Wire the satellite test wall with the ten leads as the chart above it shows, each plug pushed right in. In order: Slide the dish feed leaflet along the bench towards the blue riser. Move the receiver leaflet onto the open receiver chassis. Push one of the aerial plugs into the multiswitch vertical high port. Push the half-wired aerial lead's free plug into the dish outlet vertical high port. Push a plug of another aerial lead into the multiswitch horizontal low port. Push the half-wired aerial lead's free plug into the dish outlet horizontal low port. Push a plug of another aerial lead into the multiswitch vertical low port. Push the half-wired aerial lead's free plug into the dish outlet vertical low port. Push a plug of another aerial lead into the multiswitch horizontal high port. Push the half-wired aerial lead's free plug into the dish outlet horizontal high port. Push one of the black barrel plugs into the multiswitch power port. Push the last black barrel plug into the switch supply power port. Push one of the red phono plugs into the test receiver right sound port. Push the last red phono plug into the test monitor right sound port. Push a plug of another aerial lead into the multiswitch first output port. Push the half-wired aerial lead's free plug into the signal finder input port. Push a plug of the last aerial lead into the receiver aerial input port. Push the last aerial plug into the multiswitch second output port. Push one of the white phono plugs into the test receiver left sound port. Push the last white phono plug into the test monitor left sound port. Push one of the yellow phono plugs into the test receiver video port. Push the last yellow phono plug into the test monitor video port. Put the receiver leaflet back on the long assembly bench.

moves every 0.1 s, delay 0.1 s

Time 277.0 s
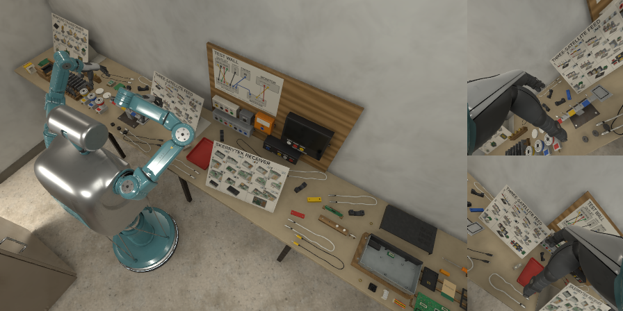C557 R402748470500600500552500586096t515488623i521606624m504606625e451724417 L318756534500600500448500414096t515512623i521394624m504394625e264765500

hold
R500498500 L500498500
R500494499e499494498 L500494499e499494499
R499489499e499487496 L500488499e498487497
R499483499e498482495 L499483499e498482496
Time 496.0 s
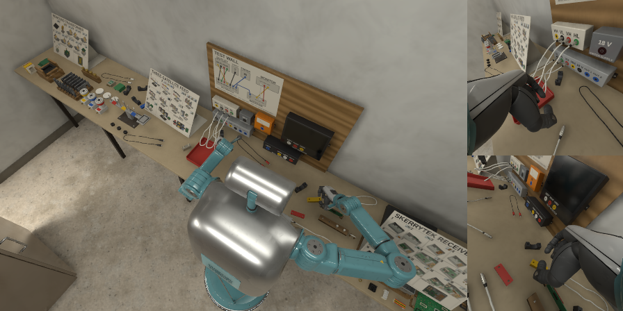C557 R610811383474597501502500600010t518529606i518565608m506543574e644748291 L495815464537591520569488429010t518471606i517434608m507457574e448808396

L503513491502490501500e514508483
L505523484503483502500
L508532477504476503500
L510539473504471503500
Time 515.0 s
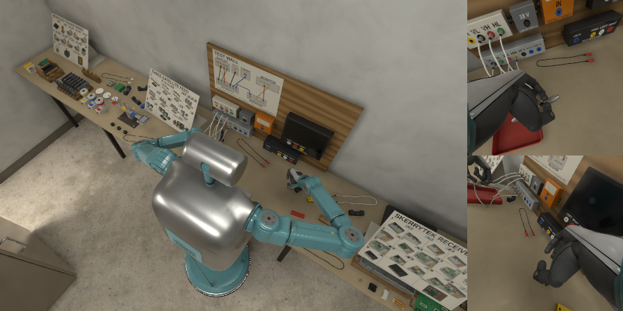C557 R573811407474597501502500600010t518529606i518565608m506543574e607748315 L480824456523588459462469413000t518465606i520445608m507455563e388783437

L484496514505490511500
L477494521505485515500
L474492530504480516500t502491495i501508495
L473492538503476514500t502489494i501510494
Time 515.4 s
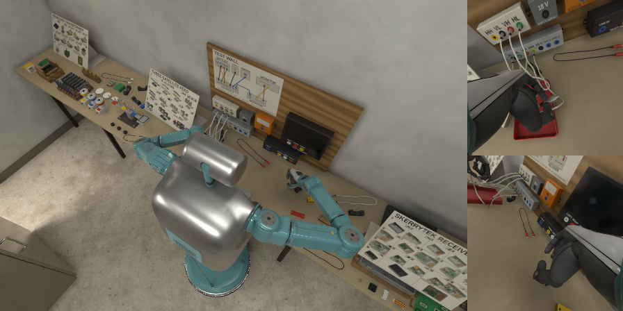C557 R573811407474597501502500600010t518529606i518565608m506543574e607748315 L470822465512594469488470405000t518465606i520445608m507455563e390782441

L475492546502472508500t502487493i502512493
L477492552502469503500t502485491i503513491
L482492555503469497500t502483490i504515490
L487492557505469491500t502482489i504516489
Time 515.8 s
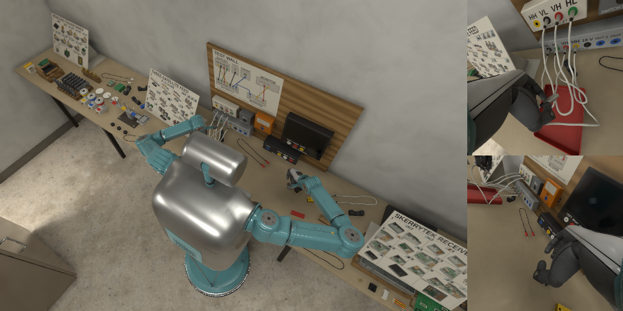C557 R573811407474597501502500600010t518529606i518565608m506543574e607748315 L461819484517596476527472408000t519465606i519445608m507455563e393781444

L491493559508469488500
L496495558510470487500
L504496553509472490500
L511497547507474493500
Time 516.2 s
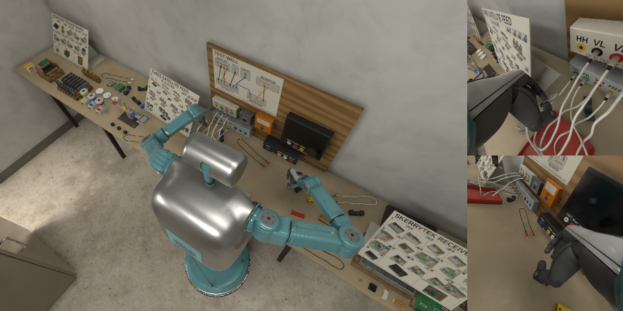C557 R573811407474597501502500600010t518529606i518565608m506543574e607748315 L459816512540591502564473428000t519465606i519445608m507455563e402784447

L516498540504477498500
L518500533501481501500
L516500524499486502500
L512499515499491502500
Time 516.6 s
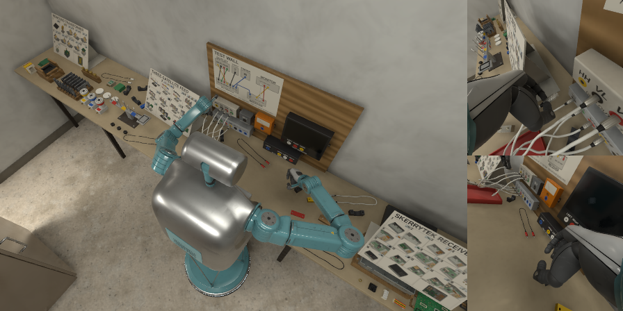C557 R573811407474597501502500600010t518529606i518565608m506543574e607748315 L465816526540591514580473447000t519464606i519445608m507455563e416785453

L506499507
L502500502501499500500t501484490i504515489
Lt500488493i502512492m500499499
Lt500492496i502508495
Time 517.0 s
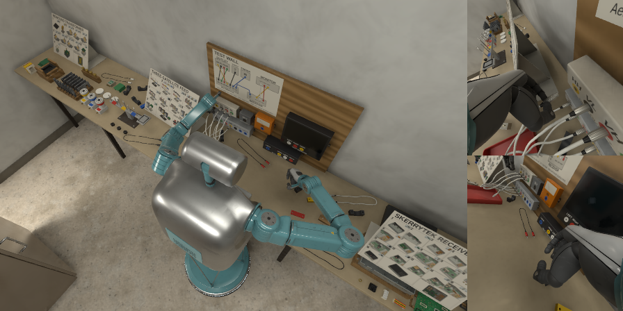C557 R573811407474597501502500600010t518529606i518565608m506543574e607748315 L467816529538591516584474452000t519465606i519444608m507455562e423783455

Lt500493496
hold
hold
hold
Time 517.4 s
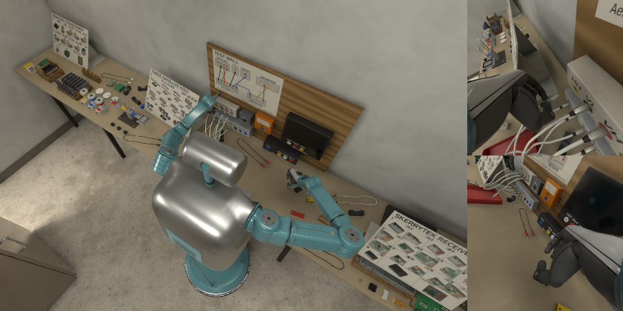C557 R573811407474597501502500600010t518529606i518565608m506543574e607748315 L467816529538591516583474451001t518465606i520445608m507454562e423783455

L504500506499502501500
L507501511497503502500
L509501513497503502500
L509501512498503502500
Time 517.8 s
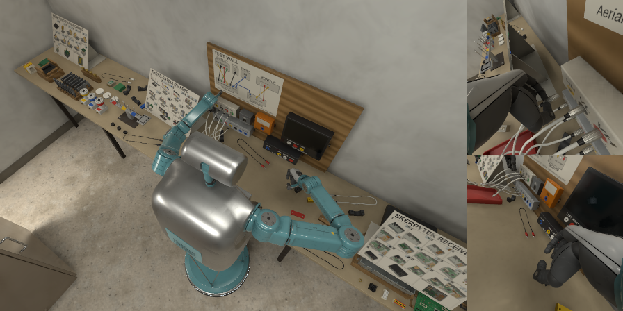C557 R573811407474597501502500600010t518529606i518565608m506543574e607748315 L469816532536592512583474450001t518465606i520445608m507454562e426781457

L505500508499502501500
hold
hold
hold
L501500502
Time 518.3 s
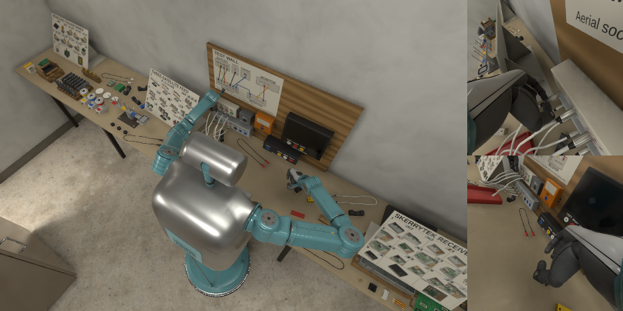C557 R573811407474597501502500600010t518529606i518565608m506543574e607748315 L471816534536593510582474448001t518465606i520445608m507454562e431779459

L501500503
L502499503
L502500503
L503500504
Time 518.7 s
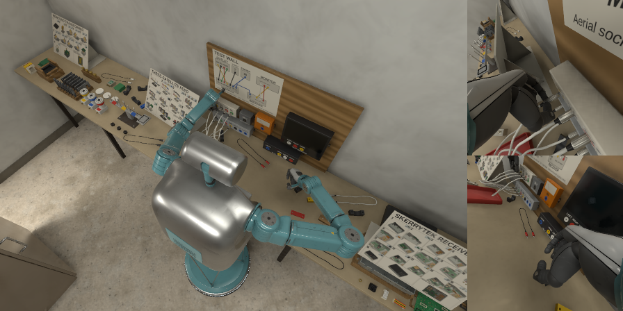C557 R573811407474597501502500600010t518529606i518565608m506543574e607748315 L471816536536593510582474448001t518465606i520445608m507454562e432778459

L503500505
L504498504
L505497503t501491496m500501501
L504498503t502489495i501510494
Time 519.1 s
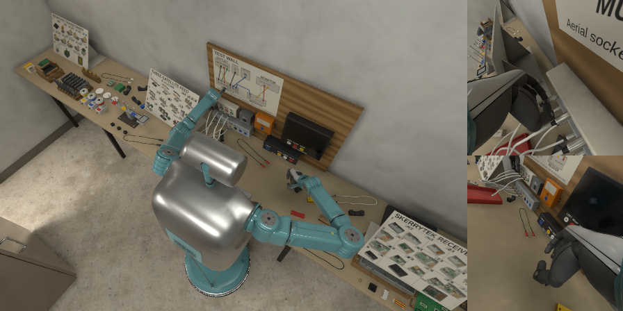C557 R573811407474597501502500600010t518529606i518565608m506543574e607748315 L472816537536593510582474449001t518465606i520444608m507454562e434776460

L503498502t502488493i501512492
Lt503486492i502514491
Lt503484491i502516489
Lt504482489i502518487
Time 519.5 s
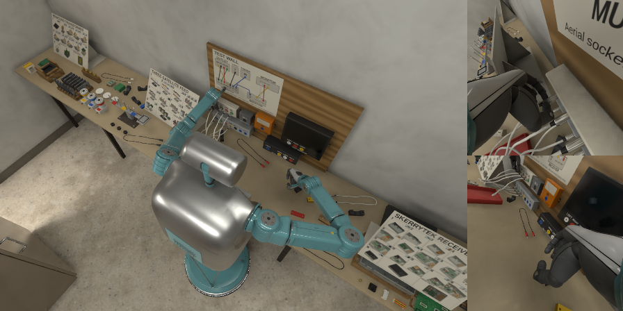C557 R573811407474597501502500600010t518529606i518565608m506543574e607748315 L472816537535593510582474449000t517465605i521444608m507455563e434776460

L503499501500499500500i503517488
L504500502501497499500
L505500503502497499500
L506499504
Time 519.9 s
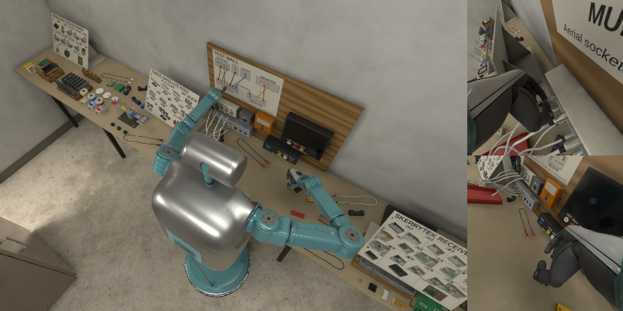C557 R573811407474597501502500600010t518529606i518565608m506543574e607748315 L473815537536593511583474450000t517464605i519444608m507455563e435776460

L507499506
L507498506
L507497506
L506497505
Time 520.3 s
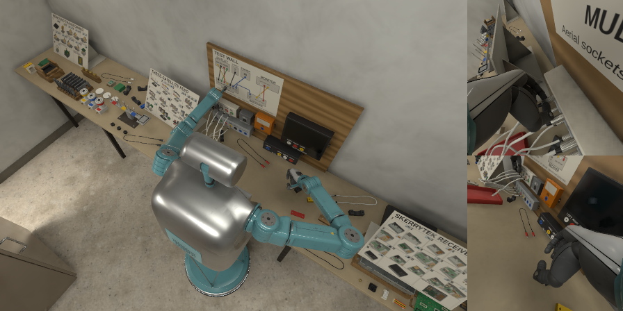C557 R573811407474597501502500600010t518529606i518565608m506543574e607748315 L474815538535593513584475452000t517464605i519444608m507455563e437775460

hold
L505498503
L505499503
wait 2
L505500504501503499500t504483490i504518487
L504501504502504498500e495499501
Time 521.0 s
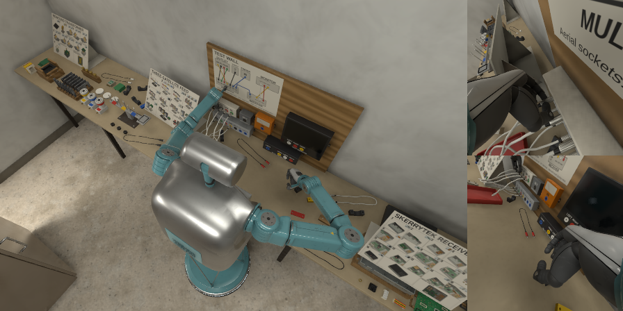C557 R573811407474597501502500600010t518529606i518565608m506543574e607748315 L474815538535593513584475452000t517464605i519444608m507455563e437775460

L505500504
L506498505501502499500
hold
L505497502
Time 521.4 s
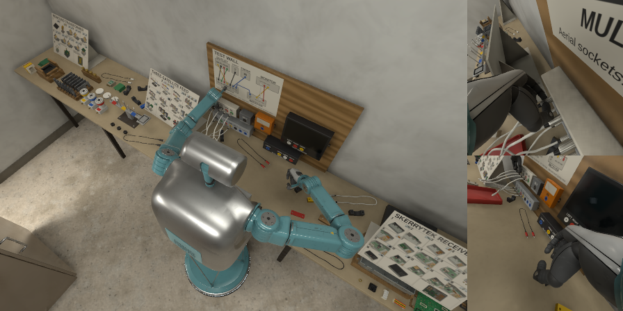C557 R573811407474597501502500600010t518529606i518565608m506543574e607748315 L474816539537592513582474449000t517464605i519444608m507455563e435775460

L504498503
L503499503
L504500503
L504502502
